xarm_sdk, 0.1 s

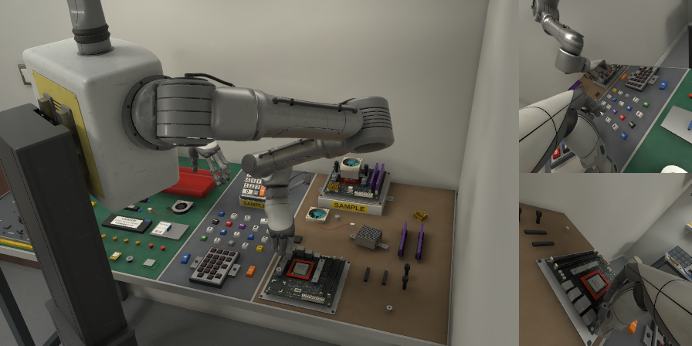R 370 -160 37, -2 -1 -100, -64 -77 2, 6, tips 17 35 122, 18 67 124, 7 47 79, -11 44 71. L 378 193 133, 0 0 -100, -14 99 0, 104, tips 9 10 133, 25 -112 135, 7 -113 135, -11 -113 131. Base. Camera -307 -903 880, 54 67 -51, 75 -66 -7
right.set_servo_cartesian([370.3, -160.0, 37.5, 178.9, 0.2, -39.9])
right.set_gripper_position(48)
right.move_thumb(17.0, 34.6, 122.3)
right.move_index(18.2, 66.8, 123.9)
right.move_middle(6.9, 46.6, 79.4)
right.move_ring(-10.7, 43.5, 70.7)
left.set_servo_cartesian([378.0, 193.1, 133.2, -179.7, 0.1, -172.0])
left.set_gripper_position(850)
left.move_thumb(8.8, 9.9, 133.1)
left.move_index(24.9, -112.5, 134.8)
left.move_middle(6.5, -112.6, 135.3)
left.move_ring(-11.3, -113.2, 131.3)
base.move(0.0, 0.0, 0.0)

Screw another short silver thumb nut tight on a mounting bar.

right.set_servo_cartesian([370.0, -161.0, 37.2, 178.6, -0.2, -13.3])
right.set_gripper_position(49)
right.move_thumb(16.7, 33.7, 122.6)
right.move_index(18.8, 63.7, 124.3)
right.move_middle(6.9, 46.8, 79.7)
right.move_ring(-10.7, 43.6, 71.1)
left.set_servo_cartesian([378.2, 193.0, 132.9, -179.7, 0.1, -172.0])
